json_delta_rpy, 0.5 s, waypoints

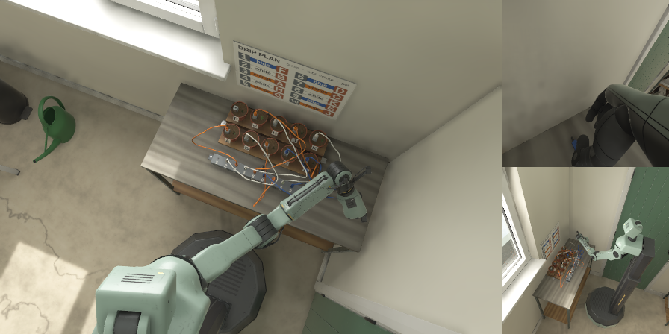R 562 -472 77, 26 -27 -93, -81 -58 -6, 16, tips 22 31 129, 23 81 131, 8 52 90, -13 48 79. Base. Camera 212 -150 1519, 23 10 -97, 38 -93 0

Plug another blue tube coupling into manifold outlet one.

{"arm": {"position": {"x": -23.2, "y": 0.5, "z": -34.4}, "rotation": {"roll": -2.0, "pitch": 2.7, "yaw": -7.4}, "grip": 0.09, "thumb": {"thumb_x": 1.2, "thumb_y": 4.8, "thumb_z": -2.1}, "index": {"index_x": 1.3, "index_y": -7.5, "index_z": -2.0}, "middle": {"middle_x": 0.0, "middle_y": 0.0, "middle_z": -3.0}, "ring": {"ring_x": 0.0, "ring_y": 0.0, "ring_z": -2.0}}}
